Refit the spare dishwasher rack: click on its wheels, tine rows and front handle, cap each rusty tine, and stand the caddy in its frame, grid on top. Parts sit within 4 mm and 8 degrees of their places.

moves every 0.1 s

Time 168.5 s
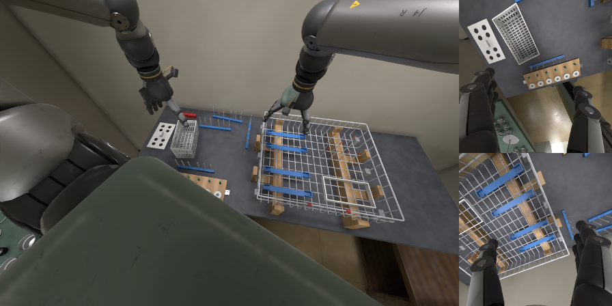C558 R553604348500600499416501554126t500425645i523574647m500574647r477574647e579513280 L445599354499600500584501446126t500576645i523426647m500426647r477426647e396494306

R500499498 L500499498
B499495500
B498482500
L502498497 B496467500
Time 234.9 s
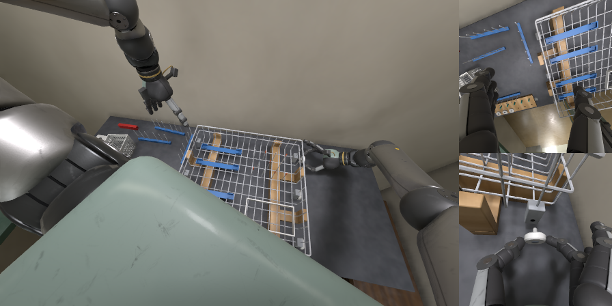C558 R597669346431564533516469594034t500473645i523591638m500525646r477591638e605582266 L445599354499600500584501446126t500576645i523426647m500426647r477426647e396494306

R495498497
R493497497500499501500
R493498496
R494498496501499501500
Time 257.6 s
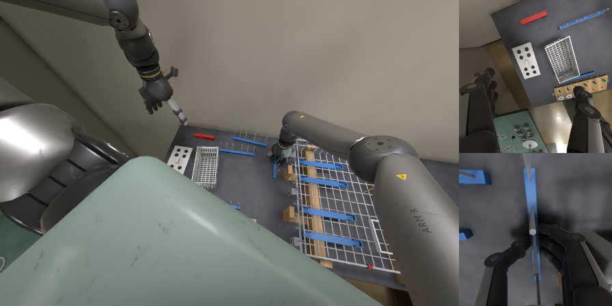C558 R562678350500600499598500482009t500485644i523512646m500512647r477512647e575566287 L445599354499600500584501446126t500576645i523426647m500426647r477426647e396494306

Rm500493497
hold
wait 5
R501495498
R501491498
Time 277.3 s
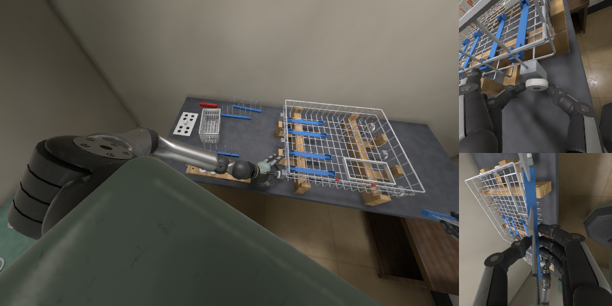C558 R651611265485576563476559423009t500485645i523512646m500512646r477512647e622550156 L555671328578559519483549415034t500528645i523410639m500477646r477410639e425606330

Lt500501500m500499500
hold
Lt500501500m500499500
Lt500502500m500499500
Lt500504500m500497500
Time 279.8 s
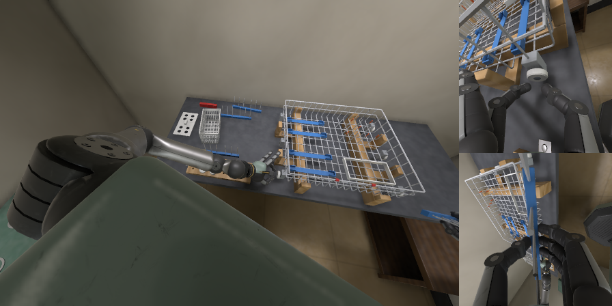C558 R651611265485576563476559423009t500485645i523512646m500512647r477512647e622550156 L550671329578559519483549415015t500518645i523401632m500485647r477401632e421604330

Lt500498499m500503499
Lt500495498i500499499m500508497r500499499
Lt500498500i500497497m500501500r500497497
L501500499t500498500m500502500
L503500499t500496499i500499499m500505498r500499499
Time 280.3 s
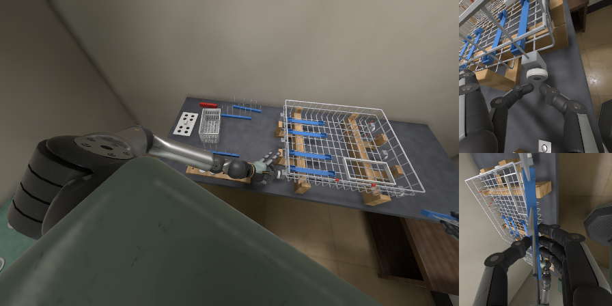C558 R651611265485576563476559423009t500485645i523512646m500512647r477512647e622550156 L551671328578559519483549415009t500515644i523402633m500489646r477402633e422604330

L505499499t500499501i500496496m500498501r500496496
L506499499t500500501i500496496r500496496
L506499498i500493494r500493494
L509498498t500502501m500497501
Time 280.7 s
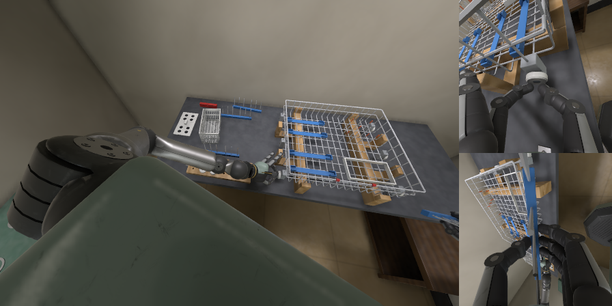C558 R651610265485576563476559423009t500485645i523512646m500512647r477512647e623550156 L553671328578560519483549415006t500513644i523402633m500490646r477402633e424605330

L511498498i500496496m500496501r500496496
L513498498t500503501
L516498498m500496502
L518498498t500504502i500497497m500496502r500497497
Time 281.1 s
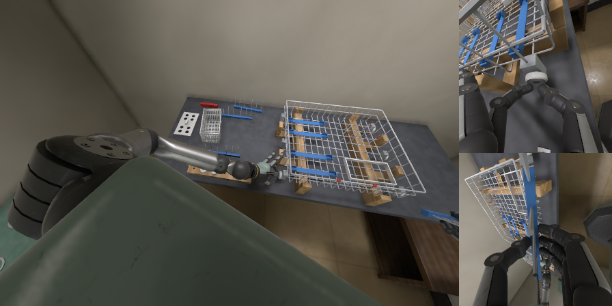C558 R652610266486576563476559423009t500485645i523512646m500512647r477512647e624550156 L555672328577560519483549415006t500513643i523401632m500489645r477401632e427606330

L521498497i500496497m500497502r500496497
Rm500494498r500494498 L524498497t500499501i500497498m500503500r500497498
L525498497500500498500t500497499i500502502m500507498r500502502
Li500507506r500507506
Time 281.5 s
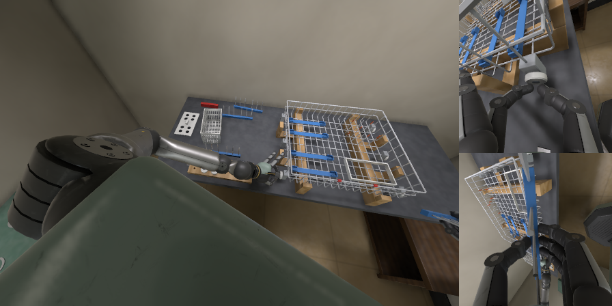C558 R652610266486576563476559423009t500485645i523512646m500512647r477512647e625550156 L557672328577561519482549415003t500511642i523399631m500491644r477399631e429607330

Li500509507r500509507
Lt500500502i500507506r500507506
L521494499m500501501
L508493501t500503504i500500499m500497502r500500499e500498502
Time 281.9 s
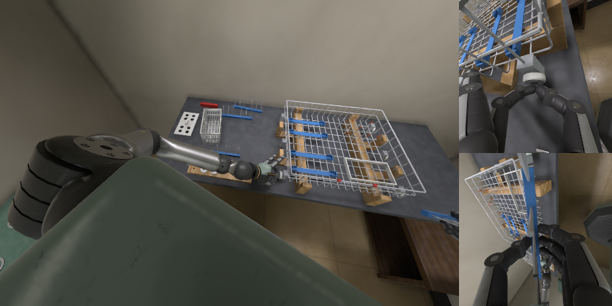C558 R652610266486576563476559423009t500485645i523512646m500512647r477512647e625550156 L556673327576562519481549415000t500509640i523408638m500494643r477408638e429607330

L494493503t500507504i500496497m500493503r500496497e488492502
L484491503t500511503i500488490m500486503r500488490
L474491502503501500500t500514502i500487490m500484503r500487490
L461490503514508505500t500515501i500491493m500484501r500491493
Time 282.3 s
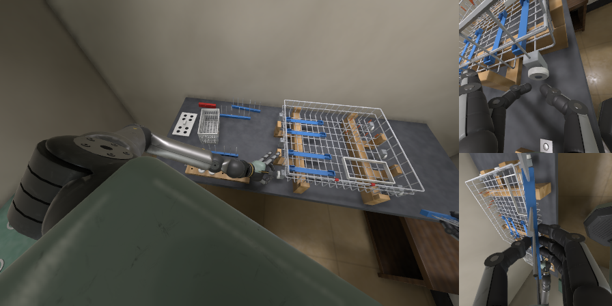C558 R651611266485576563476559423009t500485645i523512646m500512647r477512647e621550156 L547669329578560519482551416018t500518644i523403634m500483646r477403634e418602330

L450490504526517510500t500515501i500496496m500485501r500496496
L446491504533521513500t500512500i500498498m500488500r500498498
L446492504534523515500i500498498r500498498
L446493504534524516500i500497498m500496500r500497498
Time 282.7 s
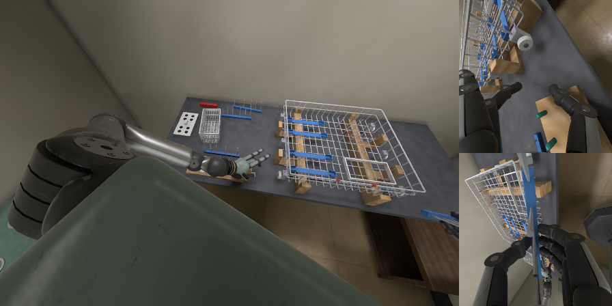C558 R651610265485576563476559423009t500485645i523512646m500512647r477512647e623550156 L526666331572565524450574455047t500533645i523400632m500468647r477400632e404589330

L446493504533525517500i500496496r500496496
L445494504532525517500i500497497r500497497
L446495504531525517500
L444497506531527519500
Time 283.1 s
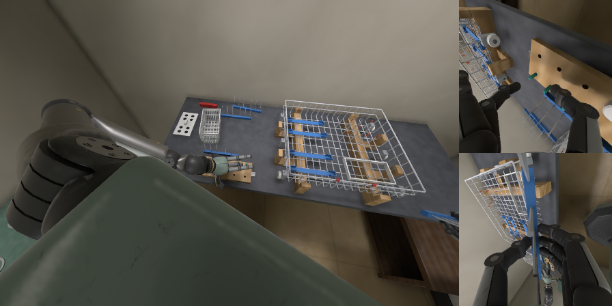C558 R651611266485576563476559423009t500485645i523512646m500512647r477512647e622550156 L502663333565570530425564515050t500535645i523397629m500467647r477397629e389573325

L446497508530527520500
L446498507529528520500
L446500506528528520500
L451503502525525518500
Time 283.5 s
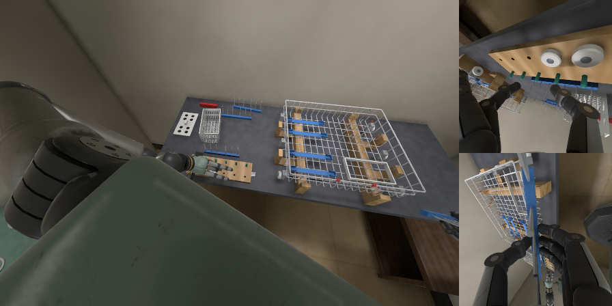C558 R651611266485576563476559423009t500485645i523512646m500512647r477512647e623550156 L478662336557574535429523567050t500535645i523397629m500467647r477397629e381556319

L459505499520521516500
L471507499512512510500
L484509499504504503500
L494506500
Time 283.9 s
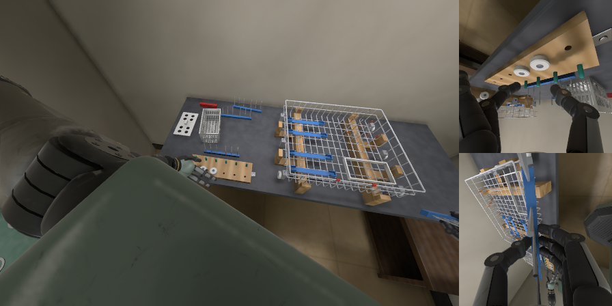C558 R651611266485576563476559423009t500485645i523512646m500512647r477512647e623550156 L465665336553576538443499582050t500535645i523397629m500467647r477397629e379552317

L498502499
hold
hold
hold
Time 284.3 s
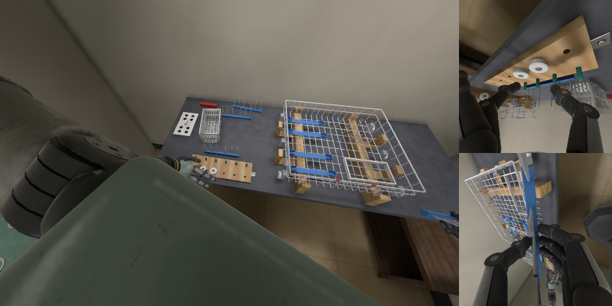C558 R651611266485576563476559423009t500485645i523512646m500512647r477512647e623550156 L464666336553576538443499582050t500535645i523397629m500467647r477397629e379552316

L500512500m500501500
L500523500t500496500i500502502m500506499r500502502
L499523500t500499500i500500501m500502500r500500501
L499518500t500498500m500503500
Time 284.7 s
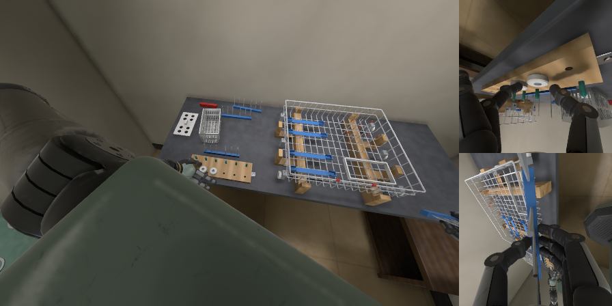C558 R651611266485576563476559423009t500485645i523512646m500512647r477512647e623550156 L464674336553576538443499582046t500533645i523397629m500470646r477397629e381559318

L499510499t500494499i500503502m500508499r500503502
Lt500497500i500501500m500503500r500501500
Lt500494500i500499499m500505500r500499499
Lt500496500m500504500
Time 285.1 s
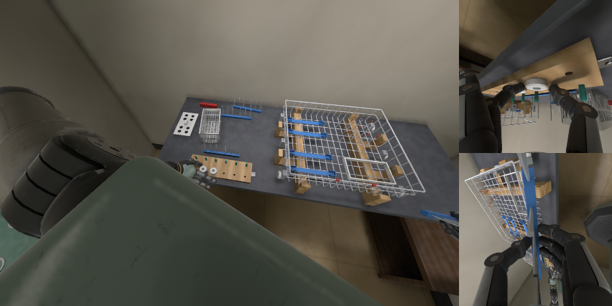C558 R651611266485576563476559423009t500485645i523512646m500512647r477512647e623550156 L464675337553575539443498582040t500532645i523402633m500475646r477401633e381561319

Lt500495500
Lt500495500m500504500
hold
Lt500495500m500499500
hold
Lt500494500
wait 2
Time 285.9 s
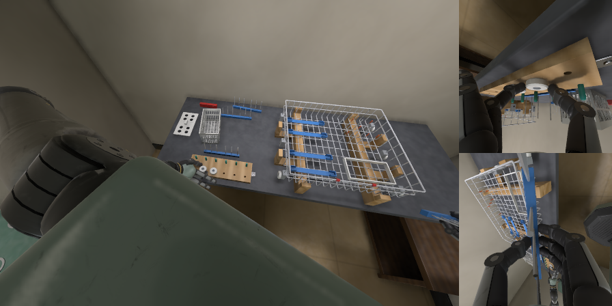C558 R651611266485576563476559423009t500485645i523512646m500512647r477512647e623550156 L464675337553575539443498582037t500530646i523400631m500476646r477400631e381561319

Lt500494499
Ri500493497m500493497 Lt500493499
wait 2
Lt500496499m500504499
Lt500492498i500500499m500511497r500501500
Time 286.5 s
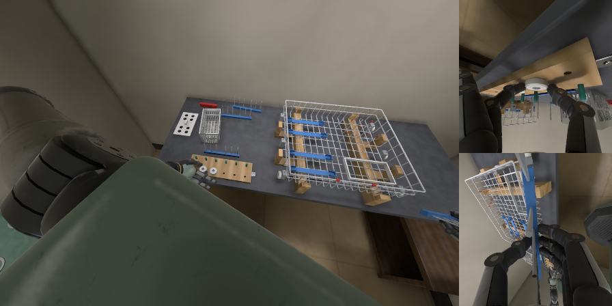C558 R651611266485576563476559423009t500485645i523512646m500512647r477512647e623550156 L464675337553575539443498582036t500529645i523400631m500476646r477400631e381561319

Lt500487496i500503503m500518494r500503503
Lt500485496i500506505m500518494r500506505
Lt500485496i500507505r500506505
Li500507505r500506505
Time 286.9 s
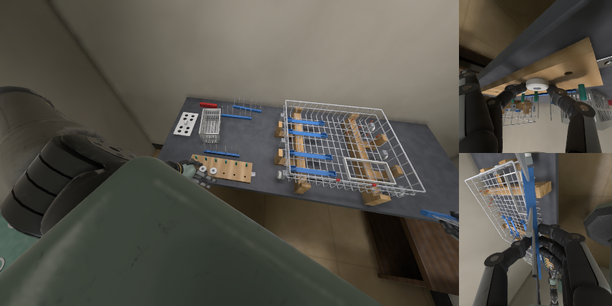C558 R651611266485576563476559423009t500485645i523512646m500512647r477512647e623550156 L464675337553575539443498582032t500528645i523405636m500479646r477405636e381561319

Lr500505504
Li500506504
Lt500487496i500506504m500515495r500502501
Lt500488497m500513496r500501501
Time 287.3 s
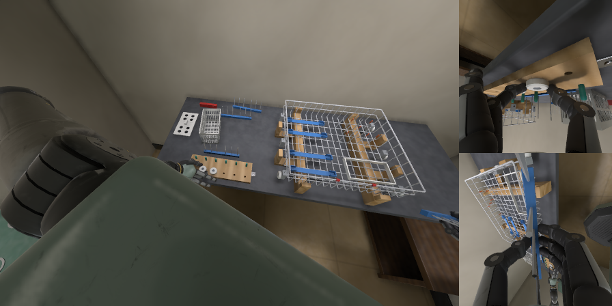C558 R651611266485576563476559423009t500485645i523512646m500512647r477512647e623550156 L464675337553575539443498582032t500528645i523412641m500479646r477410640e381561319

L499500497t500489497m500511497r500502501
L499497497t500490498m500510498r500503502
L499492498t500491498
L500487499t500493498m500508498r500503501
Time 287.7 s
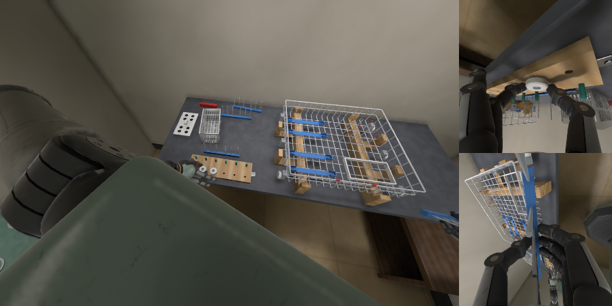C558 R651611266485576563476559423009t500485645i523512646m500512647r477512647e623550156 L464674336553576538443499582033t500528645i523415642m500478646r477413641e381559318

L501484499500499499500t500496499i500498499m500505498r500500499
L506479502498497498500i500496497m500504499r500497498
L514475508494494495500i500494496r500498498
L526470517488487490500i500493495r500498499
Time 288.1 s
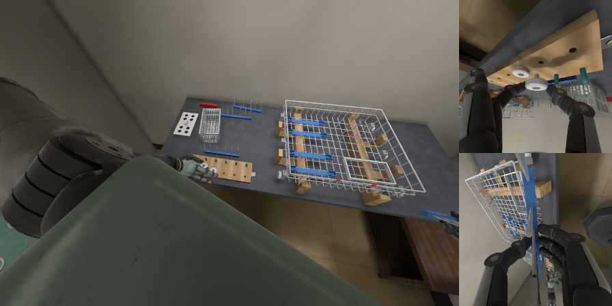C558 R651610266485576563476559423009t500485645i523512646m500512647r477512647e623550156 L468665338554575538439505579034t500527645i523413641m500476647r477412640e379553317

L535467523482481485500t500497500i500492494r500498499
L542466524478478483500
L547467523476477483500t500496499m500507498r500499499
L550473520476477483500t500495499i500497497m500508498
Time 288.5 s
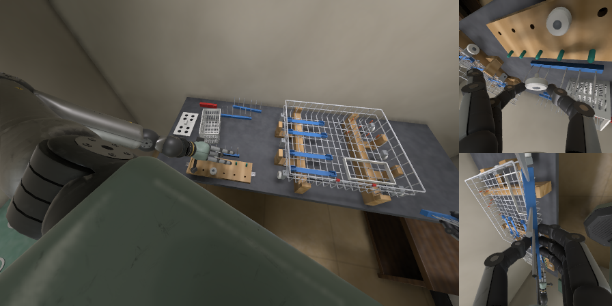C558 R651611266485576563476559423009t500485645i523512646m500512647r477512647e623550156 L486651348560572534423541549034t500528645i523409639m500476647r477410639e381553319

L555479519475477483500i500497498r500501501
L556488519474478484500t500494498i500498499m500509497r500505503e529531528
L557494521474478484500t500493498i500499499m500510497r500506503
L558501524474478484500i500501501r500504502
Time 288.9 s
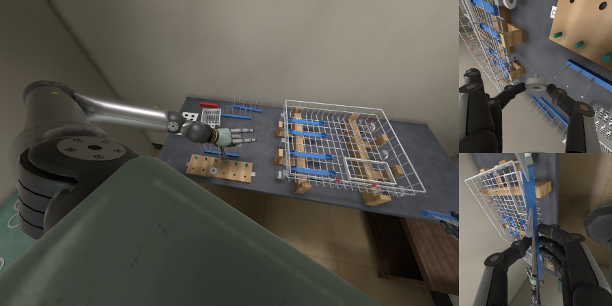C558 R651610266485576563476559423009t500485645i523512646m500512647r477512647e623550156 L512645358567568530429570501033t500527645i523408638m500477646r477414642e392566331

L555511523473479486500i500502501r500504502
L553518523472479486500i500504503r500505503
L550524522472479486500
L547532521472480486500
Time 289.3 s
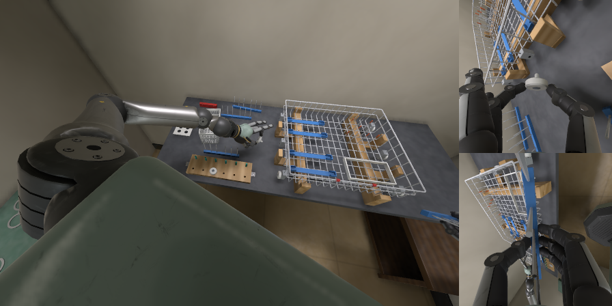C558 R651610265485576563476559423009t500485645i523512646m500512647r477512647e622550155 L536653368573564524452573451033t500527645i523411640m500477646r477419644e411582339

L543536520472480487500i500500499e546536503
L536535516475483489500e542531500
L530529512480486491500e536526497
L521522507487491494500
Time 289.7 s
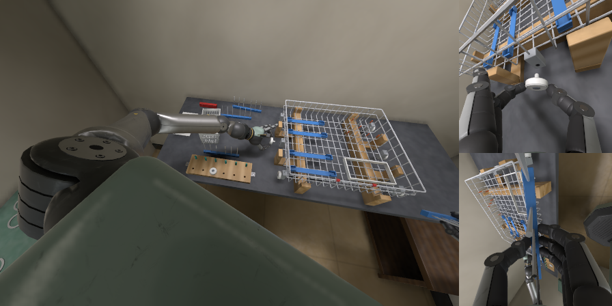C558 R651611265485576563476559423009t500485645i523512646m500512647r477512647e622550155 L553667375577560520481553418033t500527645i523415643m500477646r477421645e429595339

L512514503495496497500
L504506501t500495499m500508498r500500499
Lt500497500i500493496m500505499r500497498
L498499500i500491494r500493496
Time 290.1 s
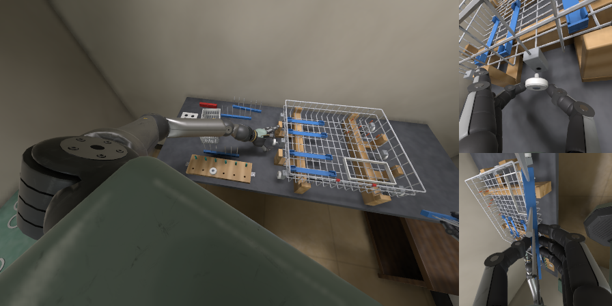C558 R651610265485576563476559423009t500485645i523512646m500512647r477512647e622550155 L557671376578559520485550415033t500528645i523416643m500477646r477421645e434599338

Lt500497499i500490493r500491496
Lt500496499r500492496
hold
Li500494496r500497498
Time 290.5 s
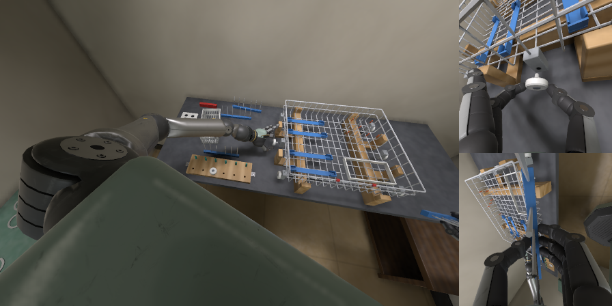C558 R651611265485576563476559423009t500485645i523512646m500512647r477512647e622550155 L557671376578559520485550415034t500528645i523410639m500477646r477412640e434599338

hold
L498499500
hold
L498499500
hold
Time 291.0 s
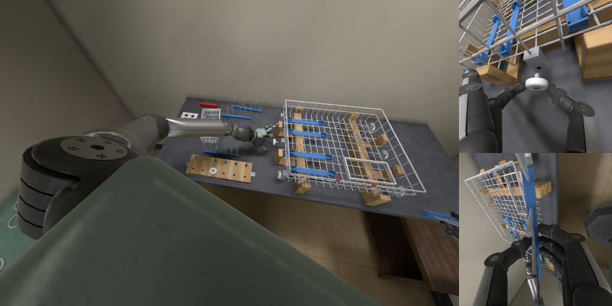C558 R651611265485576563476559423009t500485645i523512646m500512647r477512647e622550155 L557671376578559520485550415034t500528645i523406636m500477646r477410639e434599338

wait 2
L502499497500501499500
L505500496
L504500497
hold
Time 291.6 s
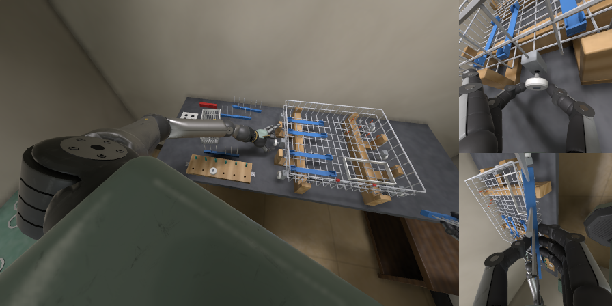C558 R651611265485576563476559423009t500485645i523512646m500512647r477512647e622550155 L558671375579558520484550415034t500528645i523406636m500477646r477410639e435599338

hold
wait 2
L499499499
L500500499500501500500
L502500499
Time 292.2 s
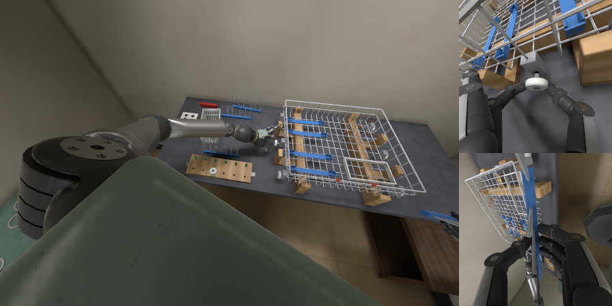C558 R651610265485576563476559423009t500485645i523512646m500512647r477512647e622550155 L559672375579558519484550415034t500528645i523406636m500477646r477410639e435599338

L504499499
L504499499
L503499500
L503499499
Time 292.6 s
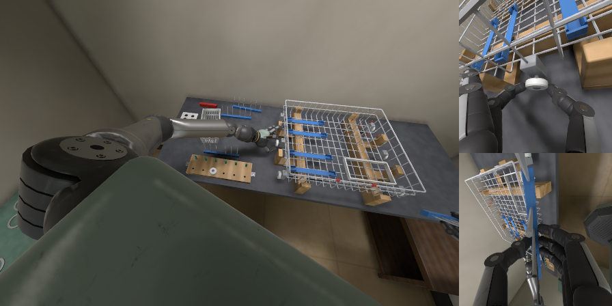C558 R651610265485576563476559423009t500485645i523512646m500512647r477512647e622550155 L561672375579558519484550415034t500528645i523406636m500477646r477410639e437600338

L503499499
L503499499
Ri500494498r500493497 L502499499
L501499499
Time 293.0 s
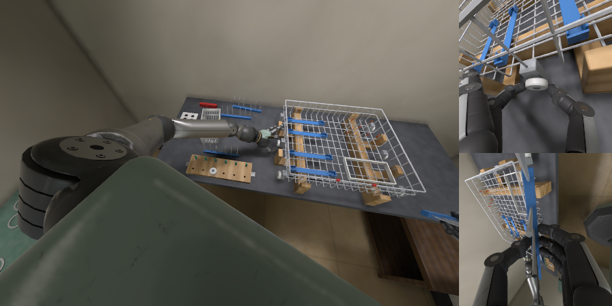C558 R651611265485576563476559423009t500485645i523512646m500512647r477512647e622550155 L563672374579558519484550415034t500528645i523406636m500477646r477410639e438600338

hold
hold
Lt500497499m500504499
Lt500499500i500499500m500501500
Lt500501500m500499500
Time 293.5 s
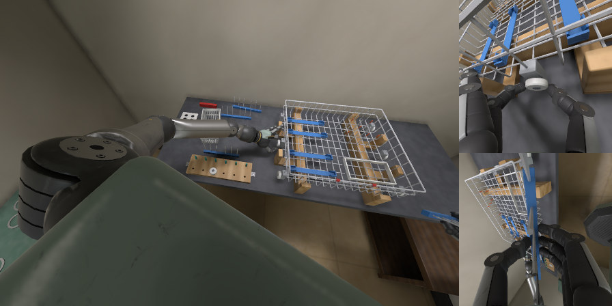C558 R651610265485576563476559423009t500485645i523512646m500512647r477511646e622550155 L563672374579558519484550415034t500528645i523406636m500476647r477410639e439600338

hold
Lt500501500i500500501m500499500
Lt500502500i500502502m500499500
Lt500504500i500502501m500497500
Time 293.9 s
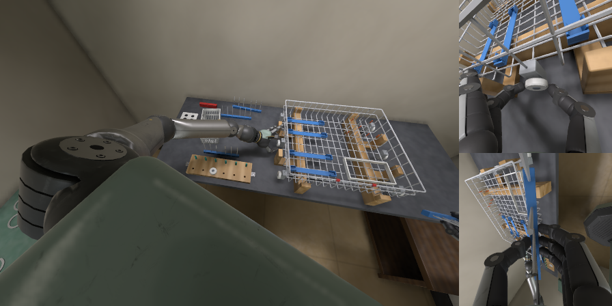C558 R651611265485576563476559423009t500485645i523512646m500512647r477511646e622550155 L563672374579558519484550415037t500530645i523406637m500475647r477410639e439600338

Lt500506500i500498498m500493500r500496497
Lt500504500i500493495r500492494
Li500491493r500490493
Lr500492493
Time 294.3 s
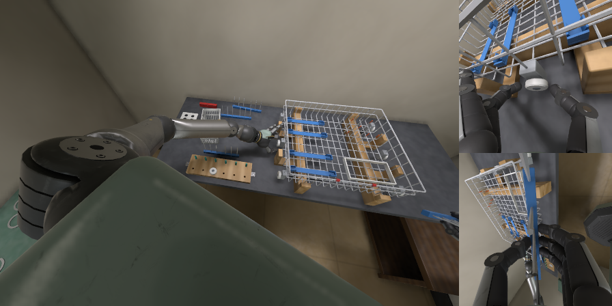C558 R651610265485576563476559423009t500485645i523512646m500512647r477511646e622550155 L563672374579558519484550415047t500534645i523400632m500469647r477402633e439600338

Li500496497r500494495
L497499500i500498498
L493499500
L490499500t500498500m500502500
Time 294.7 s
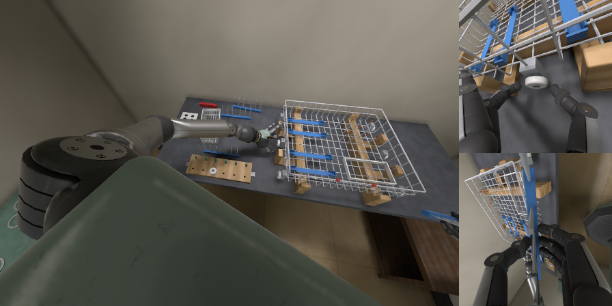C558 R651611265485576563476559423009t500485645i523512646m500512647r477511646e622550155 L561672374579559519484550415048t500534645i523399631m500468647r477398629e438600338

L489498501t500497499m500504499
L490498502t500494499i500501500m500509498r500505504
L493498501t500499500i500498498m500501500r500500499
Lt500496499i500498498m500505499r500501501
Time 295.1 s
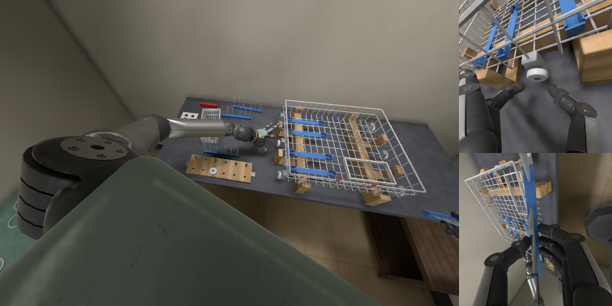C558 R651610265485576563476559423009t500485645i523512646m500512647r477511646e622550155 L558671375579558519484550415039t500530645i523402633m500473646r477400631e435599338

Lt500501500m500497501r500497498
Lt500499500i500496496m500500501
Lt500496501m500503501
Lt500492500m500508500
